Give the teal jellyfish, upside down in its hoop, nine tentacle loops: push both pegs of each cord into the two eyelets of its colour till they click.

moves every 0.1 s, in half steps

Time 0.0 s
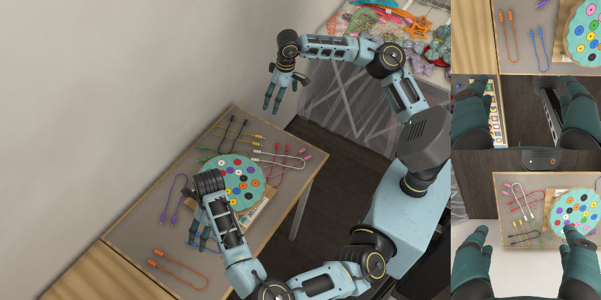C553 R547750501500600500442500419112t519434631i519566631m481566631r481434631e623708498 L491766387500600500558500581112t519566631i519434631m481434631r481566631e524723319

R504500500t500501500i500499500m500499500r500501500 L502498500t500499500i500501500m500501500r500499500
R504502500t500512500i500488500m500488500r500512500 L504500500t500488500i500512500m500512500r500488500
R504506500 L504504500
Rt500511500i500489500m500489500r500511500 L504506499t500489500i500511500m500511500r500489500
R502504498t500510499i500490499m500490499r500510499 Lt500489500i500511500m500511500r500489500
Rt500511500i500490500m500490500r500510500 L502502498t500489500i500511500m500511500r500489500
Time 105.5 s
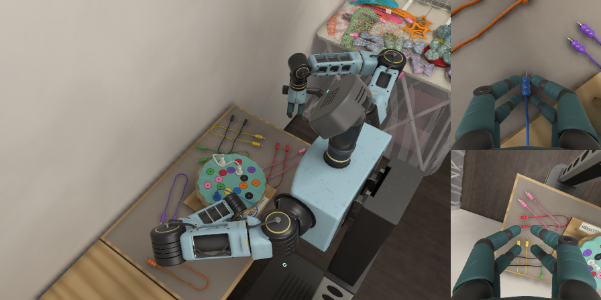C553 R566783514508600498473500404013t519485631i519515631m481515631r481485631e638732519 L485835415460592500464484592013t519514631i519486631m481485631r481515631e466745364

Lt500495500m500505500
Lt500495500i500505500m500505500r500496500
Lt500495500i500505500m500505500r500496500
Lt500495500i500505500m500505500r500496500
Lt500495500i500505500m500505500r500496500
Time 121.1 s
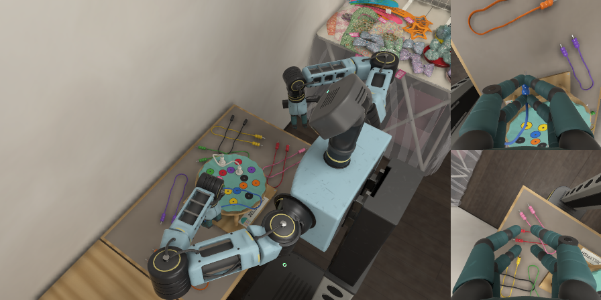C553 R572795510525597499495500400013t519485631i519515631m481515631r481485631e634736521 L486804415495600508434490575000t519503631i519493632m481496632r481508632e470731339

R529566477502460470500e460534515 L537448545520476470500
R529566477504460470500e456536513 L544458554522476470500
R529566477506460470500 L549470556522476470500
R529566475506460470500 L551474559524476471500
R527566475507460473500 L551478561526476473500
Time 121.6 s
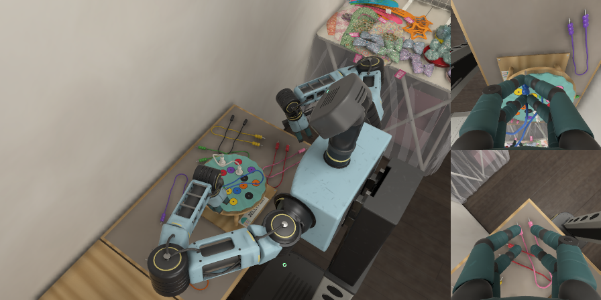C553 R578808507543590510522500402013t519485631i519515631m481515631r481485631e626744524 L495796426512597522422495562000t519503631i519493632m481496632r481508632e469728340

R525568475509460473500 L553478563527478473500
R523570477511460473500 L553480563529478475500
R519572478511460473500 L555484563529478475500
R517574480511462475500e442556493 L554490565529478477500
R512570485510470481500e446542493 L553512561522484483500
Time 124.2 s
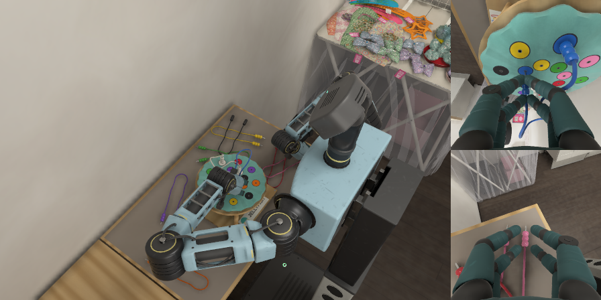C553 R583830502555576536554500416013t519485631i519515631m481515631r481485631e611759522 L511803446525584548411500545000t519503632i519493633m481496632r481509632e466737353

hold
hold
L502502498
Lt500486493i500522488m500520489r500480490
Lt500484491i500525485m500523486r500477487
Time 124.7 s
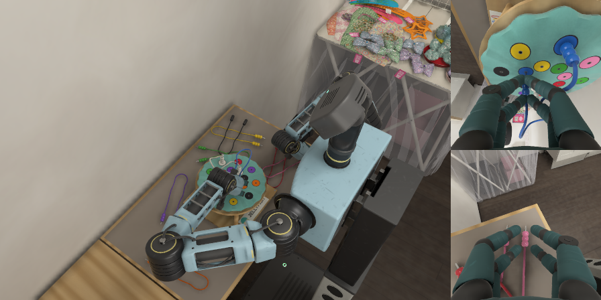C553 R583830502555576536554500416013t519485631i519515631m481515631r481485631e611759522 L511803446525584549411500545000t519503632i519493632m481496632r481509632e466737352

R500502498 Lt500481489i500529482m500527483r500472484
R498512500498506502500 L499500492493498505500t500479487i500532479m500529480r500470481
R496526501498510504500 L498500486485498508500t500477486i500534477m500532478r500468479
R496532503498510504500 L496498479478500511500
R498530502 L495500479476500513500r500468479
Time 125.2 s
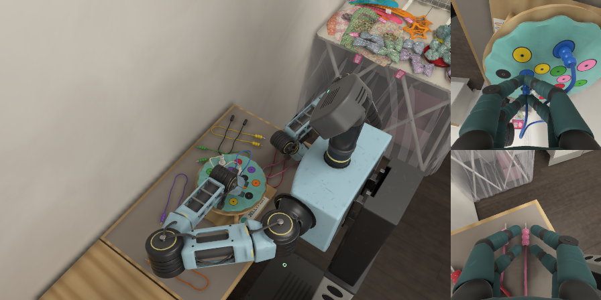C553 R582833503556577532551500414013t519485631i519515631m481515631r481485631e611760522 L511802444521588543411500545000t519503631i519493632m481496632r481508632e466736354

R500522500 L494506481474500513500
R500514498t500504500i500495500m500496500r500505500 L496514487476500513500e494484546
R500508498 L495522489481500510500
Rt500504500i500495500m500496500 L495532491
Rt500504500i500495500m500496500r500505500 L495534491
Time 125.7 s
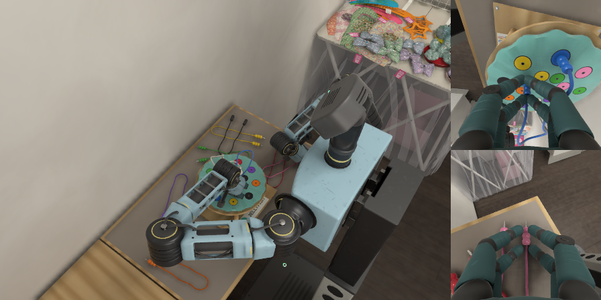C553 R582836503555577532550500413005t519489631i519510631m481512631r481488631e610761522 L510804443516593533411499545000t519503631i519493632m481496632r481508632e465734360

Rt500504500i500495500m500495500r500505500
R500500498t500504500i500495500r500505500 L497514492
R498496498t500504500i500495500m500495500r500505500 L499504496
R490480501500498500500t500505500i500495500m500495500r500506500 L499502496
R477458505498494502500t500505500i500494500m500495500
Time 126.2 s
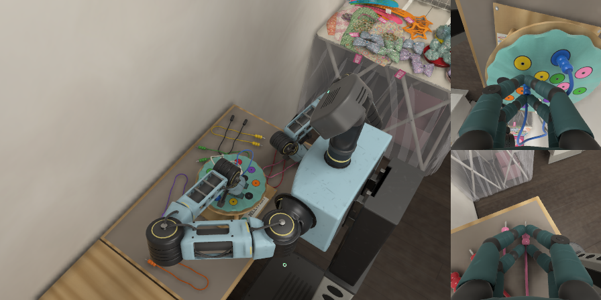C553 R582835503555577532550500414000t519493632i519506632m481508632r481491632e610761522 L510804443516593532411500545000t519503631i519493632m481496632r481508632e465734360

R460426511495488505500t500506499i500494499m500493499r500507499
R447400518493480509500t500506499m500492499r500509498e496448520
R437384522490470513500t500506497i500490495m500491496r500510496e495436522
R437380522490466515500t500513494i500480490m500481490r500520490e500434520
R452410516493472511500t500520489i500469481m500471482r500531481e502452514
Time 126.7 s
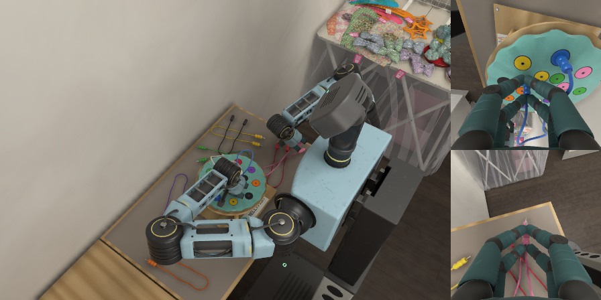C553 R571816507543583535563500422000t519495632i519506633m481508633r481492633e610752525 L510804443515594531411500545000t519503631i519493632m481496632r481508632e465734361

R473446509t500524486i500464475m500465476r500536475
hold
hold
hold
R498498498500500500500
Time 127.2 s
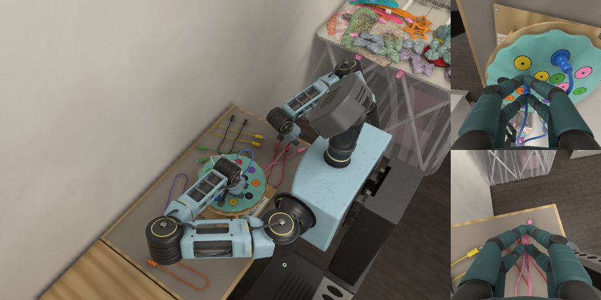C553 R569811508540584536567500426000t519496632i519505633m481507633r481492633e611748526 L510804443515594531411500545000t519503631i519493632m481496632r481508632e465734361

hold
hold
R500498496
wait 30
L499500496t500481488i500531479m500528480r500470481
L499498496t500493495i500517490m500514491r500484491
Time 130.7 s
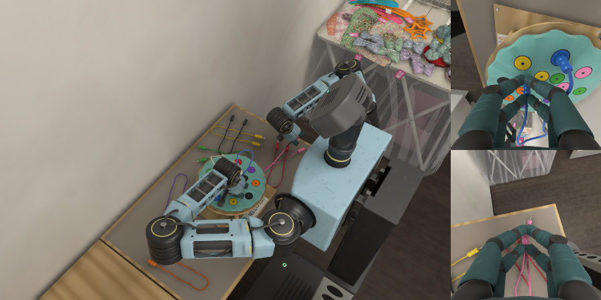C553 R569811508540584536567500426000t519496632i519505633m481507633r481492633e611748526 L510804443515594531411500545000t519503631i519493632m481496632r481508632e465734361

L499496496t500507499i500499497m500496498r500500498
L499492494t500512500i500492499m500489500r500507500
L497486488498500502500m500489500r500507500
L495474479494500503500m500490500r500507500
L488458468489500507500i500496500m500496500r500505500
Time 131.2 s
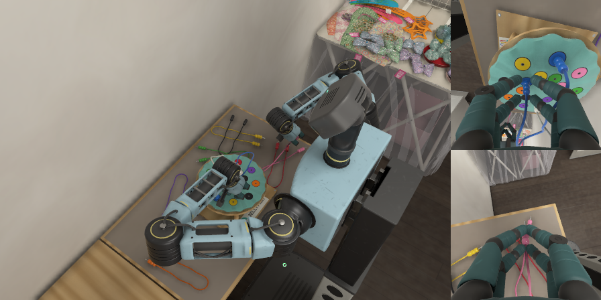C553 R568811508540584536567500426000t519496632i519505633m481507633r481492633e611748526 L509802441514595529411500545013t519515631i519486631m481484631r481515631e465733360

L481440457485500508500m500499500r500502500
L476424449483500508500m500502500r500499500
L475414442481500510500
L475412442481500510500m500501500
L479420445481500508500e512452467
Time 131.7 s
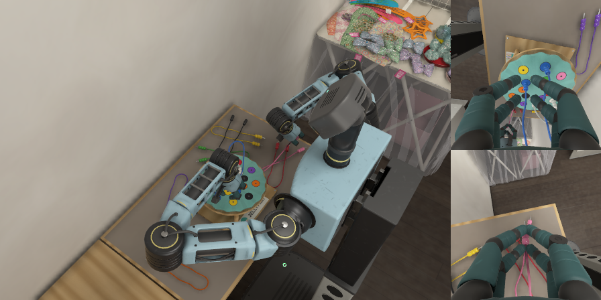C553 R568811508540584536567500426000t519496632i519505633m481507633r481492633e611748526 L505789432509598520411499545014t519515631i519485631m481485631r481515631e466725353

L485442460485500506500e509466479
hold
hold
hold
L500498498
hold
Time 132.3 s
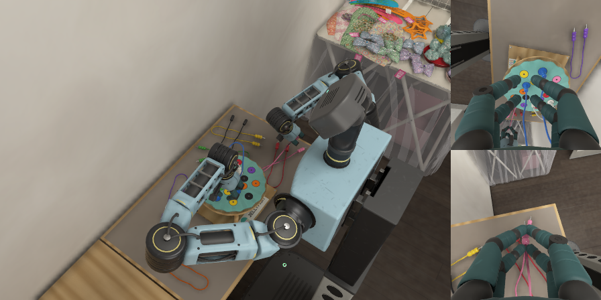C553 R568811508540584536567500426000t519496632i519505633m481507633r481492633e611748526 L502782427506599514411500545014t519515631i519485631m481485631r481515631e467721350

hold
hold
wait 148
R490478503500498502500e494488503 L474500495502500498500
R477456509498494504500e487470506 L445502489506500497500
R460424515493484505500e486442512 L405506484513500494500
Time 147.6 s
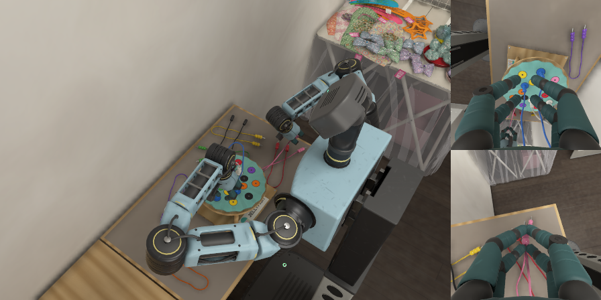C553 R568810508540584536567500426000t519496632i519505633m481507633r481492633e610747526 L501782427507599514411500545014t519515631i519485631m481485631r481515631e468722347

R445398519491474509500e488424513 L378508479517500492500
R437380522486464512500e499420510 L360510475521500491500
R434370526482458514500 L352510474522500489500
R440364527480454514500 L350510473524500489500
R444360527480454514500 L348510473523498491500
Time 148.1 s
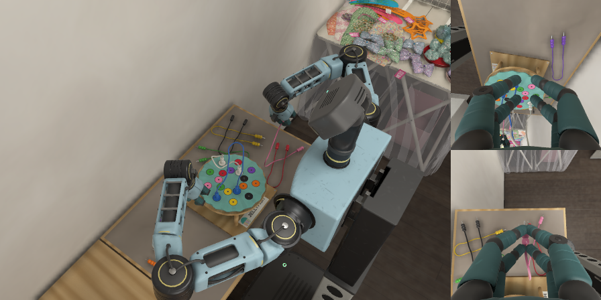C553 R555787513525590535582499443000t519496632i519505633m481507633r481492633e610733528 L474783423515595527411501545014t519515631i519485631m481485631r481515631e473728332

R449356524478452513500 L348510475523498491500
R455354521478452511500 L346510475523498491500
R459350519477452509500e504448497 L346510475523500491500
R464350518477452507500e499436494 L348510477523500491500
R463350520475450507500e491424489 L356508478523500491500
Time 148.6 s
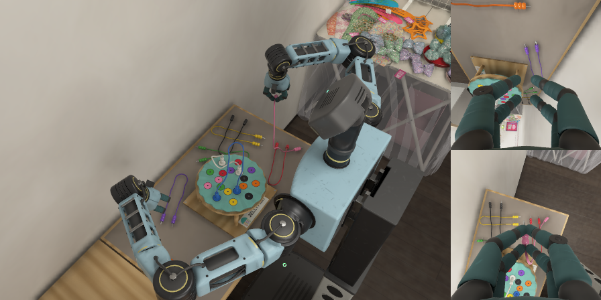C553 R545759517508596526596500472000t519496632i519505633m481507633r481492633e612724527 L444785419522589541411501545014t519515631i519485631m481485631r481515631e473731332

R457356523475450505500e482420486 L363508481521498493500
R441372537475452505500e462420483 L385506484519498494500
R423398553475454503500e444420479 L411504487515498496500
R405444569476454501500e426436481 L442502493
R396492576476454499500e411462483
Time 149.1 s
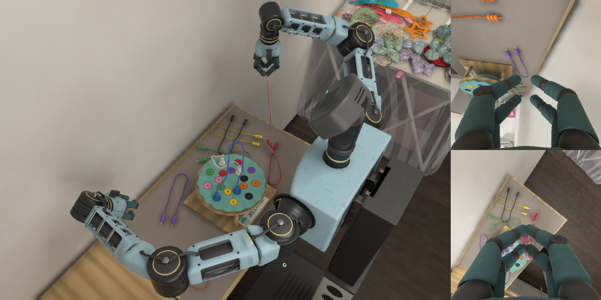C553 R533737525501600509600499504000t519496632i519505633m481507633r481492633e604709524 L423787416526582551411501545014t519515631i519485631m481485631r481515631e469733342

R398542562478454499500
R409582535478456497500
R427600487478456497500
R443602441478456495500
R452584401479454493500
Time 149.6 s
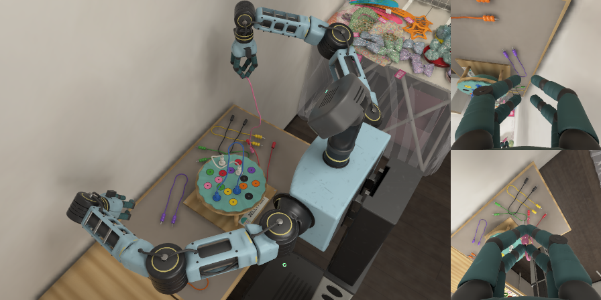C553 R515749529503600494594500534000t519496632i519505633m481507633r481492633e589710523 L421787417526582551410500545014t519515631i519485631m481485631r481515631e468733343

R455564376479454491500
R455542361479454489500
R455530355479454487500
R456522353480454485500
R456516353480456485500e400504447
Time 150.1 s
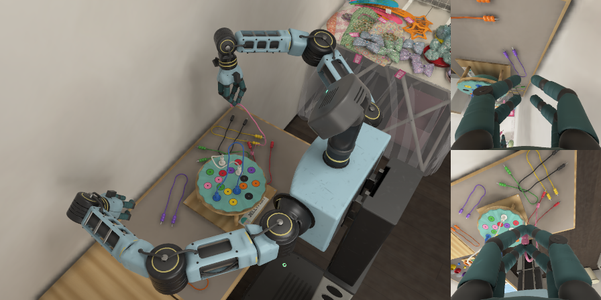C553 R506758503514598483579499561000t519496632i519505633m481507633r481492633e575714519 L421787416526582551410500545014t519515631i519485631m481485631r481515631e468733343

R456516351480456483500e399508437
R458518352482456484500
R460530354484456482500
R461546362484456482500
R465572377486456482500
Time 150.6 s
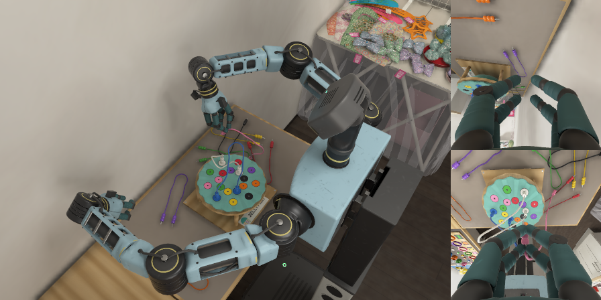C553 R497763475532592479558499582000t519496632i519505633m481507633r481492633e555717505 L421787416526582551410500545014t519515631i519485631m481485631r481515631e469733342

R471596396486456480500
R481620423488458482500
R490636448490462483500
R497636471494470487500
R502626486497480492500
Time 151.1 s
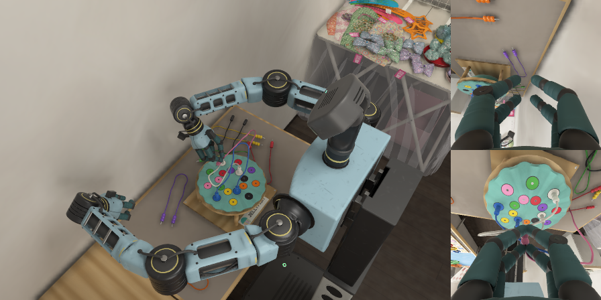C553 R493785460549586483534500594000t519496632i519505633m481507632r481492633e541731488 L421787416526582551410500545014t519515631i519485631m481485631r481515631e469733342

R502600496
R504576500
R504546500
R504524500
hold
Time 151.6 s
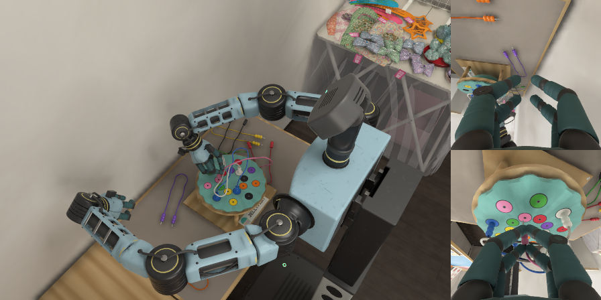C553 R493799460551584484529500596000t519496632i519505633m481507632r481492633e539738483 L421787416526582551410500545014t519515631i519485631m481485631r481515631e469733342

hold
hold
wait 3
R508498501 L504496500
hold
hold
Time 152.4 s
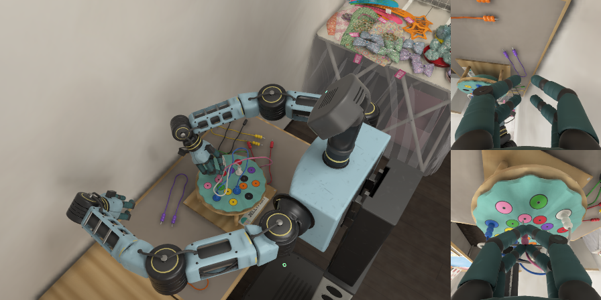C553 R493800460551585485529500596000t519496632i519505633m481507632r481492633e539738483 L421787416526582552410500545014t519515631i519485631m481485631r481515631e469733342

R506498501
L504498500
hold
hold
hold
hold
hold
hold
R504498500
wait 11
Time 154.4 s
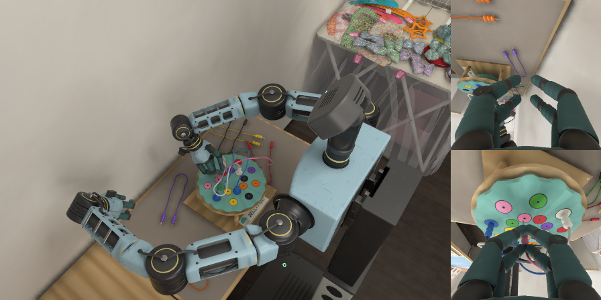C553 R493799460551585485529500596000t519496632i519505633m481507632r481492633e540738483 L421787416526582552410500545014t519515631i519485631m481485631r481515631e469733342

hold
hold
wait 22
R512504501
R516510502
R518512504
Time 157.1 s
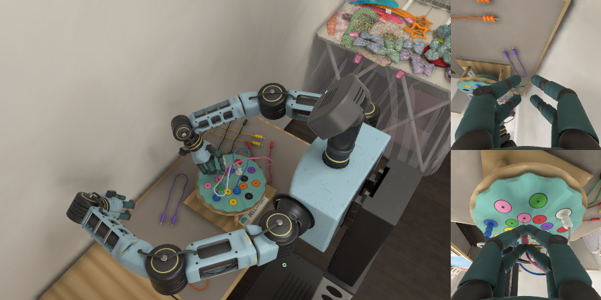C553 R494800460551585485529500596000t519496632i519505633m481507632r481492633e540738485 L421787416526582552410500545014t519515631i519485631m481485631r481515631e469733342

R514510502
R512508501
R510510499
R506510501
R502508500
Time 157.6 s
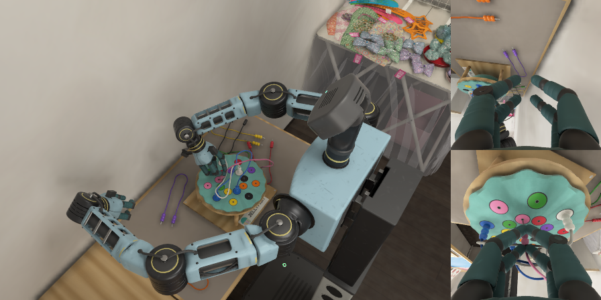C553 R495802460551585485529500596000t519496632i519505633m481507632r481492633e541739486 L421787416526582552410500545014t519515631i519485631m481485631r481515631e469733342

R500506500r500535476
hold
hold
hold
hold
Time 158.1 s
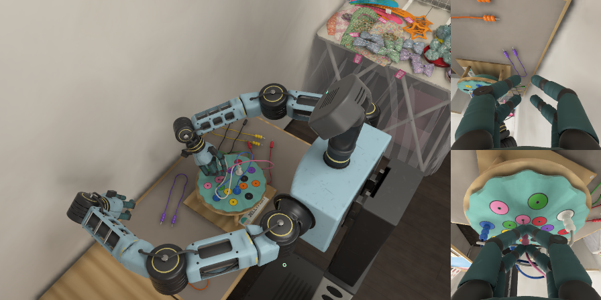C553 R495802460551584485529500596000t519496632i519505633m481507632r481492633e540740485 L421787416526582552411500545014t519515631i519485631m481485631r481515631e468733343

hold
hold
hold
hold
hold
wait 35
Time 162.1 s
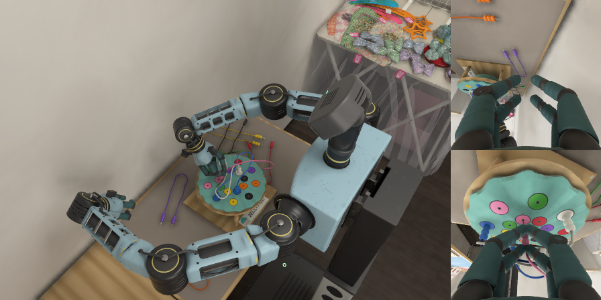C553 R495802460551584485529500596000t519496632i519505633m481505632r481494632e540740485 L421787416526582552410500545014t519515631i519485631m481485631r481515631e468733343

hold
hold
hold
hold
hold
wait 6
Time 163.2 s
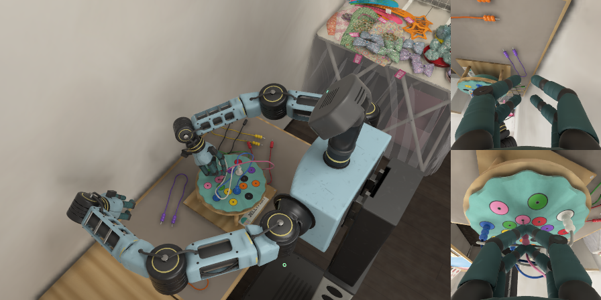C553 R495802460551584485529500596000t519496632i519505633m481505632r481494632e540740485 L421787416526582552410500545014t519515631i519485631m481485631r481515631e468733343

hold
hold
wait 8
R502498502
R502492502
R500490500
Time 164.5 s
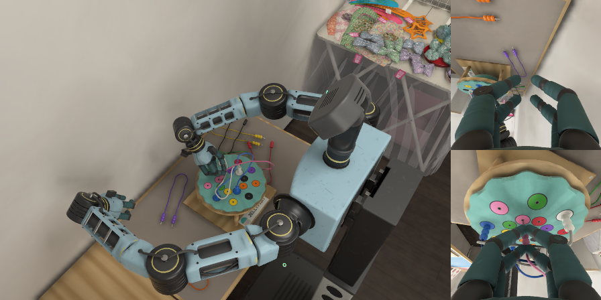C553 R495802460551585485529500596000t519496632i519505633m481505632r481494632e540740485 L421787416526582552410500545014t519515631i519485631m481485631r481515631e468733343

R500492500
hold
R506500499
R510506499
R512512499
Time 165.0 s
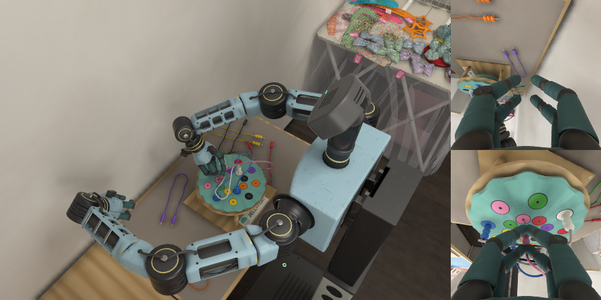C553 R495802460551585485529500596000t519496632i519505633m481505632r481494632e540739486 L421787416526582552410500545014t519515631i519485631m481485631r481515631e469733342

R508512499
R502510500
R500508500
hold
hold
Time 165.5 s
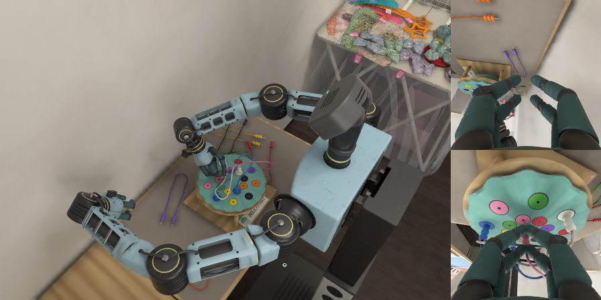C553 R495803460551584485529500596000t519496632i519505633m481505632r481494632e540740485 L421786416526582552411500545014t519515631i519485631m481485631r481515631e468733343

hold
hold
hold
hold
hold
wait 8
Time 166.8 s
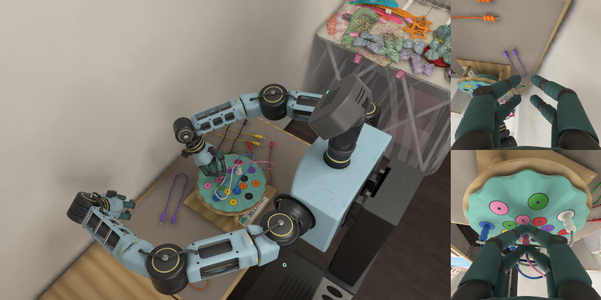C553 R495803460551584485529500596000t519496632i519505633m481506632r481494632e540740485 L421786416526582552410500545014t519515631i519485631m481485631r481515631e468733343

hold
hold
hold
hold
hold
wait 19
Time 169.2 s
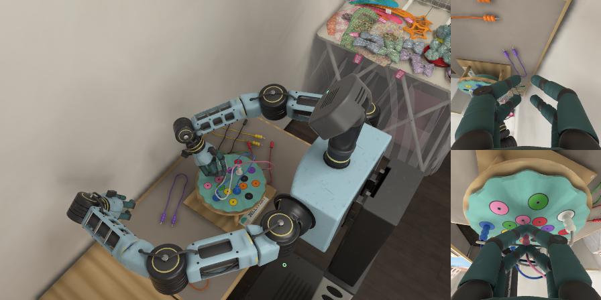C553 R495803460551584485529500596000t519496632i519505633m481506632r481495632e540740485 L421786416526582552410500545014t519515631i519485631m481485631r481515631e468733343

hold
hold
hold
hold
hold
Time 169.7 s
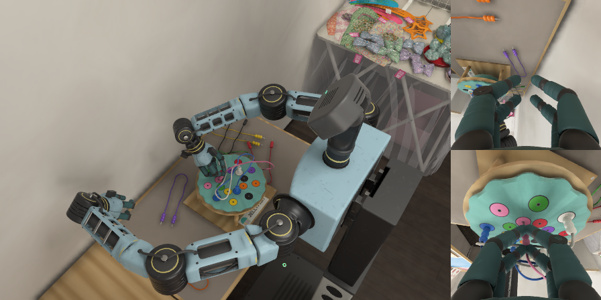C553 R495803460551585485529500596000t519496632i519505633m481506632r481495632e540740485 L421787416526582552410500545014t519515631i519485631m481485631r481515631e468733343

hold
hold
hold
hold
hold
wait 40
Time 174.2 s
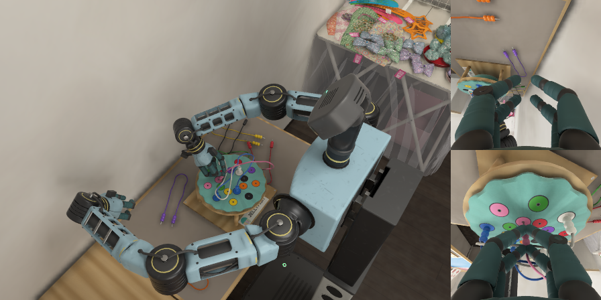C553 R495803460551585485529500596000t519496632i519505633m481506632r481495632e540740485 L421787416526582552410500545014t519515631i519485631m481485631r481515631e468733343

hold
hold
hold
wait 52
R494496499501500508500t500519489i500470481m500472483r500527483
R486492500504500517500t500516492i500474485m500477487r500523487
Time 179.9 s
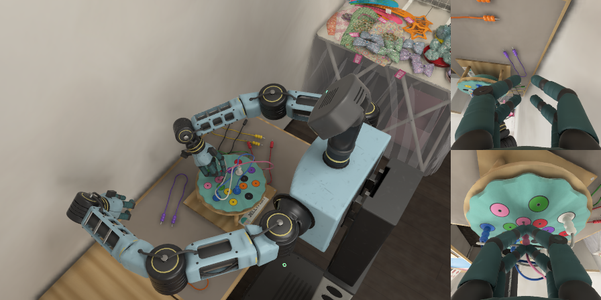C553 R494803460550585485529500596000t519496632i519506633m481506632r481494632e540740485 L421787416526582552410500545014t519515631i519485631m481485631r481515631e468733343

R476492501505500523500t500514493i500477488m500480489r500520490
R473494505507500525500t500512494i500479489m500482491r500518491
R477496503507500527500t500511495i500481491m500484492r500516492
R488500503507500525500t500510495i500482491m500485493r500515493
R496502501506500519500t500508496i500485493m500488494r500512494
